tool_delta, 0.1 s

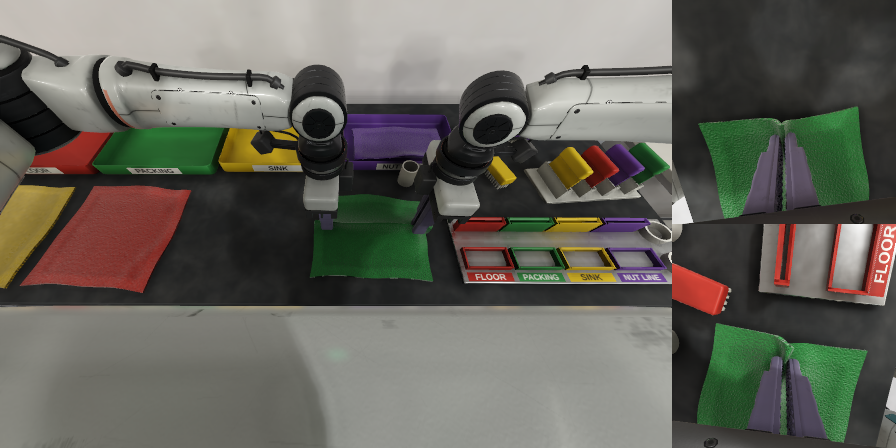R 172 421 240, 0 100 0, -4 0 -100, 6. L -18 419 249, 0 100 0, 4 0 100, 5. Base. Head 0 60. Camera 467, 0 87 50, 100 0 0

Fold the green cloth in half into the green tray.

R501500469500500500501 L500500469500500500495 B500500500
